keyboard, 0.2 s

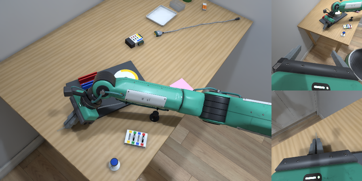R -186 685 315, -61 72 -33, -49 -1 87, 3. L -245 426 -51, -9 63 77, 91 36 -19, 110. Camera 705, 6 82 57, 100 -8 0

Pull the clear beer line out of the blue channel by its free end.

R> z33
